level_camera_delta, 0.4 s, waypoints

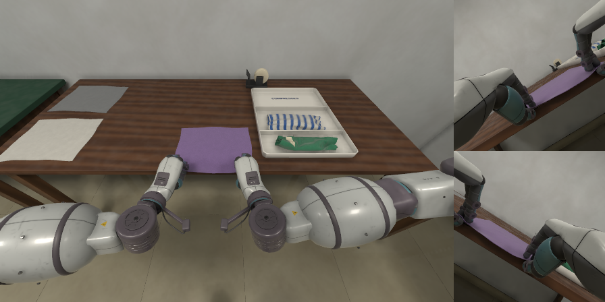R 45 505 361, -8 75 66, -8 -66 74, 5, tips 21 39 153, 30 64 155, 6 65 154. L -154 504 360, 7 74 67, -8 67 -74, 0, tips 21 -42 153, 30 -62 155, 6 -60 155. Base. Head 0 49. Camera 1320, 0 75 66, 100 0 0

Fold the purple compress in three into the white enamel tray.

R500500500500500500495t502517496i500488496m500494498 L500500500500500500501t501493498i499503499m500502498 B500500500 E500500
